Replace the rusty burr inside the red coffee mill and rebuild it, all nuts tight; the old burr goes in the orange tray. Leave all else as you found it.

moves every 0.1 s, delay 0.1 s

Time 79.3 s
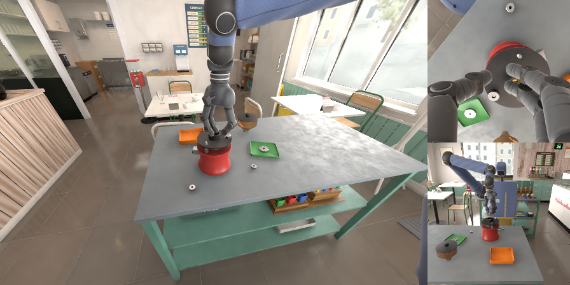C534 R502569366499600499420500559020t500478677i515521678m485520678e604463326

R523502521501526499500e513509502
R515505515501519499500
R507506508501512499500
R501502501
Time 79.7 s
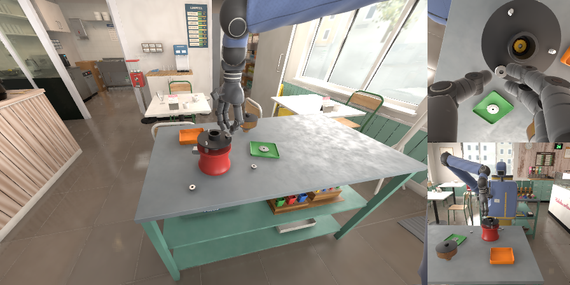C534 R514571377499600499450500586020t500478677i515520678m485520678e610465325

hold
R499498498
hold
R499502499t500501499
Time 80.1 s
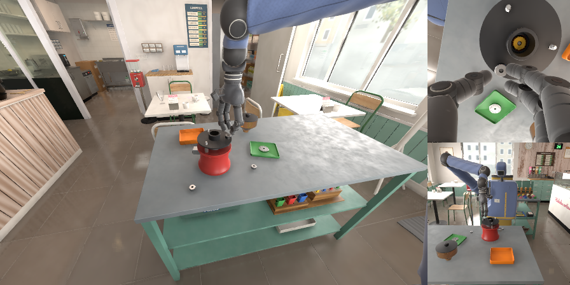C534 R514571377500600500452500588020t500478677i515520678m485520678e610466325

R499507499t500504498i500497499m500498499
R499510499t500501500i500499500m500501500
R499510499t500504499i500497499m500498499
R499508498t500503501i500496501m500497501
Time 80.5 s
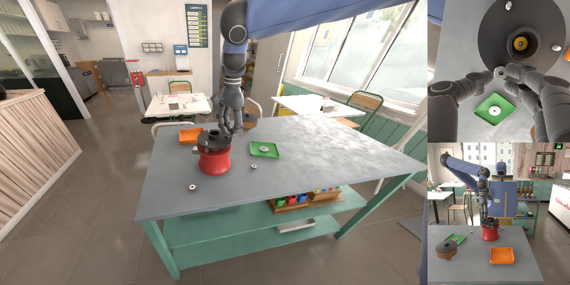C534 R514575377500600500451500587017t500480676i515519678m485520677e610468327

R499506498
R499504499t500503501i500497501m500497501
Rt500503500i500501500m500495500
Rt500502499i500497499m500498499
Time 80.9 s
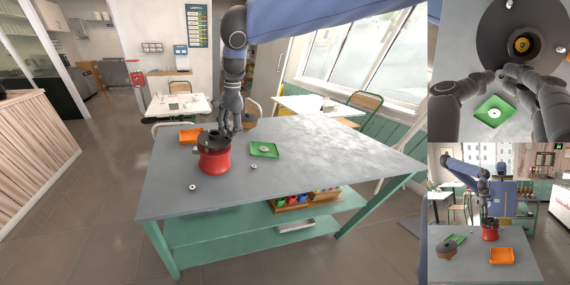C534 R514577377500600500451500587011t500483677i515516678m485516678e611469328

Rt500504498i500496498m500498498
Rt500503498
R500500499500493500500i500496499m500498499e499498498
R500500499500475500500
R500500499500459499500e497494497
R500500500500453499500
